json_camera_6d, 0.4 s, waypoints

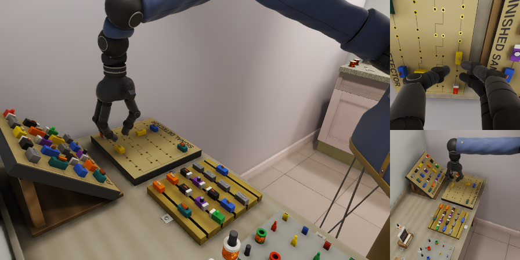R -235 3 798, -9 88 47, -74 26 -62, 21, tips 0 -22 177, 15 21 178, -15 21 178. Base. Camera 1261, 7 -88 -47
{"arm": {"position": [-0.235, 0.003, 0.798], "rotation": [0.670, 0.402, -0.624, -0.737, 0.259, -0.624], "gripper": 0.021, "thumb": [0.000, -0.022, 0.177], "index": [0.015, 0.021, 0.178], "middle": [-0.015, 0.021, 0.178]}, "base": [0.000, 0.000, 0.000]}

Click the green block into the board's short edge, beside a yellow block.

{"arm": {"position": [-0.114, 0.064, 0.701], "rotation": [0.700, 0.383, -0.603, -0.710, 0.281, -0.646], "gripper": 0.021, "thumb": [0.000, -0.023, 0.177], "index": [0.015, 0.021, 0.178], "middle": [-0.015, 0.021, 0.178]}, "base": [0.000, 0.000, 0.000]}
